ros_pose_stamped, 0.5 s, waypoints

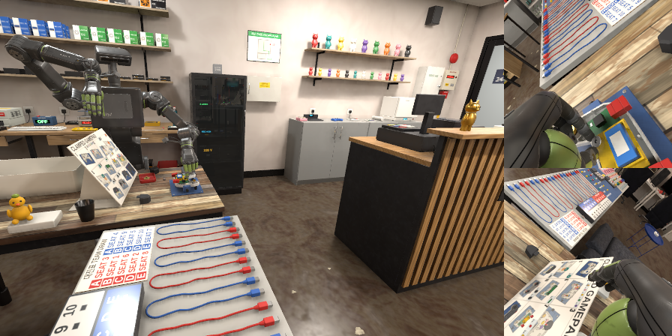R 423 -45 1107, 0 0 -100, 100 0 0, 96, tips 15 -12 123, 21 106 124, 4 106 125, -13 107 122, -28 104 102. L 596 314 805, 0 1 -100, -100 4 0, 0, tips 13 -38 122, 16 -60 125, 7 -45 71, -10 -40 62, -22 -39 58. Base. Camera 1747 138 1244, -86 40 -32, 41 91 4
right_pose: {position: {x: 0.4234, y: -0.0445, z: 1.1068}, orientation: {x: 0.707, y: 0.707, z: -0.001, w: 0.001}}
right_gripper: {position: 0.0960}
right_thumb: {thumb_x: 0.0150, thumb_y: -0.0120, thumb_z: 0.1231}
right_index: {index_x: 0.0211, index_y: 0.1056, index_z: 0.1242}
right_middle: {middle_x: 0.0040, middle_y: 0.1063, middle_z: 0.1253}
right_ring: {ring_x: -0.0125, ring_y: 0.1067, ring_z: 0.1216}
right_little: {little_x: -0.0281, little_y: 0.1044, little_z: 0.1022}
left_pose: {position: {x: 0.5962, y: 0.3138, z: 0.8053}, orientation: {x: -0.693, y: 0.721, z: 0.004, w: 0.001}}
left_gripper: {position: 0.0000}
left_thumb: {thumb_x: 0.0127, thumb_y: -0.0378, thumb_z: 0.1224}
left_index: {index_x: 0.0158, index_y: -0.0603, index_z: 0.1246}
left_middle: {middle_x: 0.0066, middle_y: -0.0445, middle_z: 0.0709}
left_ring: {ring_x: -0.0097, ring_y: -0.0405, ring_z: 0.0623}
left_little: {little_x: -0.0215, little_y: -0.0392, little_z: 0.0580}
base: {forward: 0.0000, left: 0.0000, turn_left: 0.000}

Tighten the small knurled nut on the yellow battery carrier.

right_pose: {position: {x: 0.4239, y: -0.0441, z: 1.1065}, orientation: {x: 0.707, y: 0.707, z: -0.001, w: 0.000}}
left_pose: {position: {x: 0.5964, y: 0.3079, z: 0.8048}, orientation: {x: -0.770, y: 0.637, z: 0.002, w: -0.001}}
left_thumb: {thumb_x: 0.0200, thumb_y: -0.0716, thumb_z: 0.1054}
left_index: {index_x: 0.0228, index_y: -0.0269, index_z: 0.1067}
left_middle: {middle_x: 0.0066, middle_y: -0.0435, middle_z: 0.0704}
left_ring: {ring_x: -0.0097, ring_y: -0.0406, ring_z: 0.0626}
left_little: {little_x: -0.0206, little_y: -0.0392, little_z: 0.0562}
base: {forward: -0.0001, left: -0.0002, turn_left: 0.000}
